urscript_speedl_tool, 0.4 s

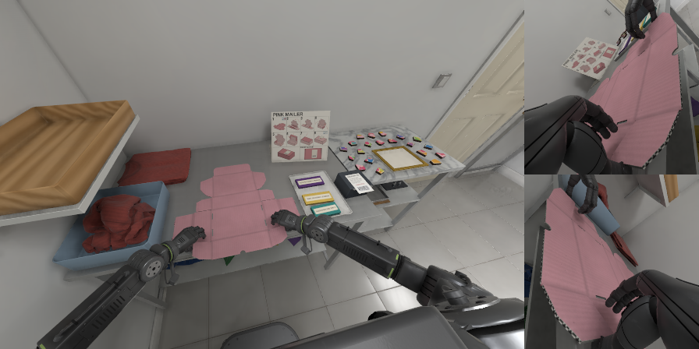R 71 653 356, -19 94 30, -85 -31 43, 38, tips 11 13 105, 18 64 105, 3 64 105, -10 64 102, -23 66 92. L -244 654 289, 5 94 34, -60 30 -74, 38, tips 11 -13 105, 18 -64 105, 3 -64 105, -10 -64 102, -23 -66 92. Base. Camera 1522, 0 71 71, 100 0 0

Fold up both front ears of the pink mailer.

speedl(in_tool([0.031, 0.057, -0.039, 0.00, 0.00, 0.00]), a=5) # right
rq_move(137) # right
set_thumb([0.005, 0.001, -0.001]) # right
set_index([0.000, 0.000, 0.000]) # right
set_middle([0.000, 0.000, 0.000]) # right
set_ring([0.000, 0.000, 0.000]) # right
set_little([0.000, 0.000, 0.000]) # right
speedl(in_tool([0.030, -0.057, -0.039, 0.00, 0.00, 0.00]), a=5) # left
rq_move(140) # left
set_thumb([0.005, -0.002, 0.000]) # left
set_index([0.000, 0.000, 0.000]) # left
set_middle([0.000, 0.000, 0.000]) # left
set_ring([0.000, 0.000, 0.000]) # left
set_little([0.000, 0.000, 0.000]) # left
set_base([0.000, 0.000, 0.000])
